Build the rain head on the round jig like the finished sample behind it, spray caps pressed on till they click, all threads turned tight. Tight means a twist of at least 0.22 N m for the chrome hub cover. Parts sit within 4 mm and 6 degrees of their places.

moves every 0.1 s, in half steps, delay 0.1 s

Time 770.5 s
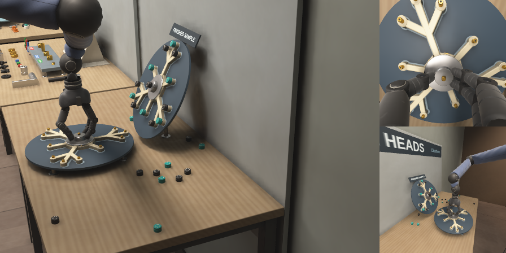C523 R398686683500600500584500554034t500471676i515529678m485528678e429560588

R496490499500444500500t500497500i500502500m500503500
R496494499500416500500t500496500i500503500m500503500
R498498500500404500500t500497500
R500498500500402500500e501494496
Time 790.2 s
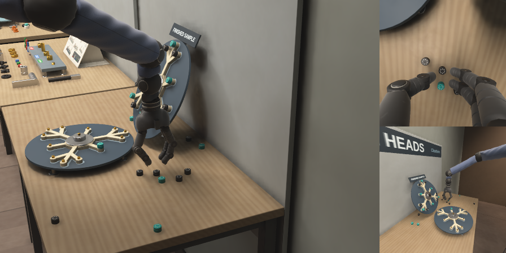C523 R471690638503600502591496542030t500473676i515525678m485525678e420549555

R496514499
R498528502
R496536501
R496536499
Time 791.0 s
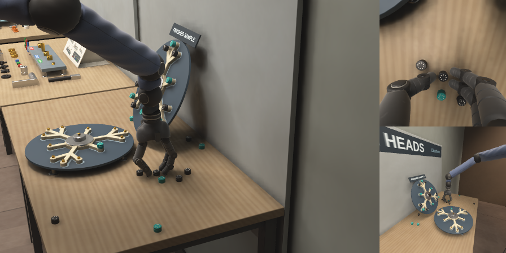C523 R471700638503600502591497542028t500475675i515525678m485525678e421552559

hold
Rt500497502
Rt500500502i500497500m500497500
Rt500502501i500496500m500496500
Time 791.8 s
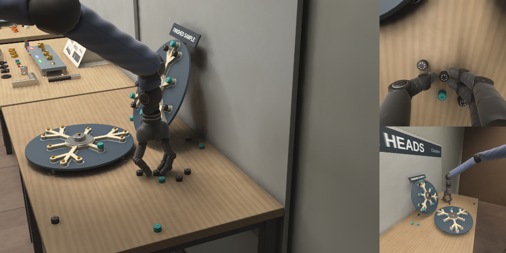C523 R471700638502600501591498542021t500476676i515519678m485519678e422552560

Ri500496500m500496500
Rt500503501i500496500m500496500
Rt500504500i500496500m500496500
Rt500505500i500496500m500496500
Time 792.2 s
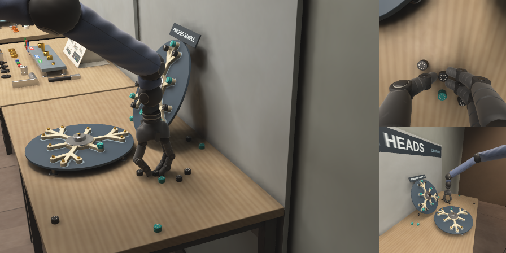C523 R471700638502600501591498542016t500477677i515515678m485515678e422552560

Ri500496500m500496500
Rt500501500i500495500m500495500
Ri500499500m500499500
Rt500511496i500493497m500493497
Rt500523491i500485493m500485493
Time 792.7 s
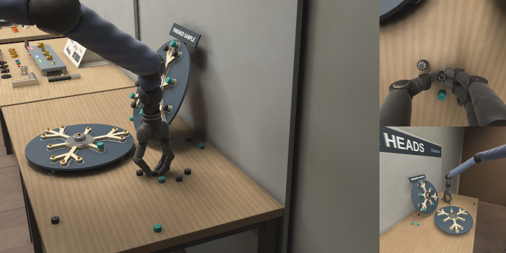C523 R471700638502600501591498542011t500477676i515511677m485511678e422552560

Rt500531486i500479489m500479489
Rt500529487i500480490m500480490
R500506500
Rt500527488i500481491
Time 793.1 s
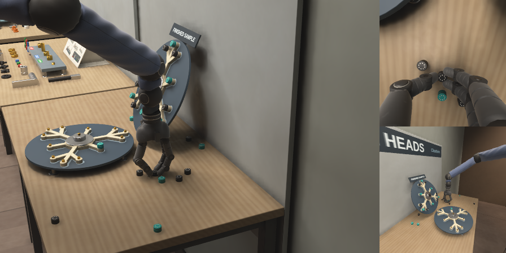C523 R471700638502600501591498542009t500479675i515510677m485511677e422552560

hold
R500504500
hold
R500500500
R500482500
R494460501
R469436504
R440424507500500498500
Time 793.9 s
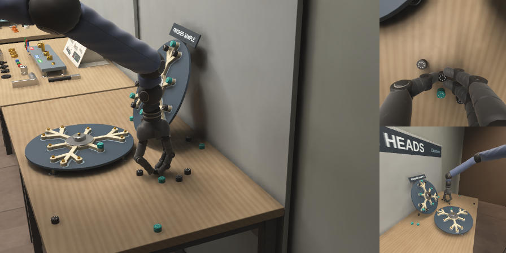C523 R470695638503600502591497542008t500479675i515510677m485511677e420549556

R409434507500500498500
R390452511500500498500
R384466512
R381468514500500500500
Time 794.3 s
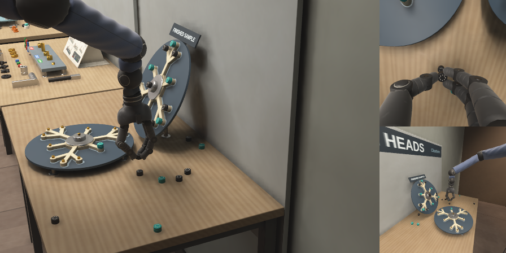C523 R451683640506600502591494542008t500480675i515510677m485511677e416545547

R381468514
R384466512502500500500
R380466511
R384470510500500500500
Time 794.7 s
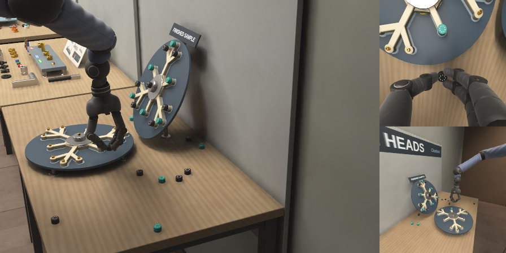C523 R427677643507600503590493542008t500480675i515510677m485511677e414543543

R398478511
R421490509
R448506506
R471516503
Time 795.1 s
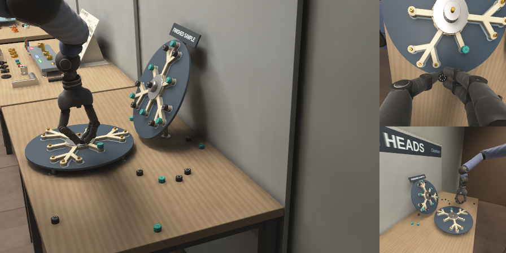C523 R408673645507600503590492542008t500479675i515510677m485511677e415545545

R487512502
R496504499
hold
hold
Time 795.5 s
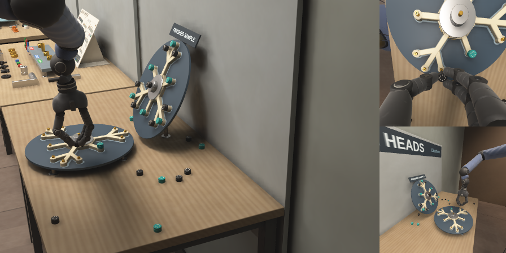C523 R406676646506600503590493542008t500480675i515510677m485511677e416545546

hold
R496512499e502498502
R496528499e505500507
R498536500
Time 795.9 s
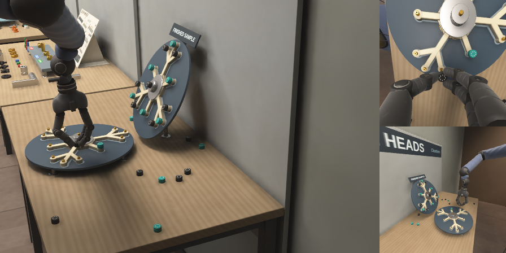C523 R406678645506600503590493542008t500480675i515510677m485511677e417546548

R496536499
R496530499
R498524500
R500520500
